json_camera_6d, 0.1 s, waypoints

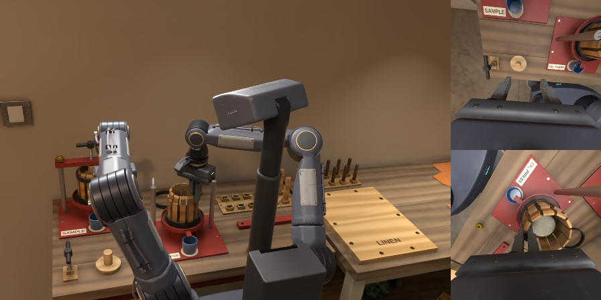R -96 149 1498, -7 88 46, -88 -27 38, 7. L -307 155 1340, -7 89 46, 95 -8 29, 62. Base. Camera 988, 7 -88 -46
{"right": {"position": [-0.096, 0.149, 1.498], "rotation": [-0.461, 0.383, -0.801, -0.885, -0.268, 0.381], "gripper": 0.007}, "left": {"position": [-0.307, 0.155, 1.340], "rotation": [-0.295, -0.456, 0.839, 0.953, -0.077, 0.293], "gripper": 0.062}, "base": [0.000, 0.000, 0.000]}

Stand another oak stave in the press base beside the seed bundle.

{"right": {"position": [-0.096, 0.149, 1.498], "rotation": [-0.460, 0.371, -0.807, -0.885, -0.271, 0.379], "gripper": 0.017}, "left": {"position": [-0.306, 0.155, 1.340], "rotation": [-0.295, -0.457, 0.839, 0.953, -0.076, 0.294], "gripper": 0.062}, "base": [0.000, 0.000, 0.001]}
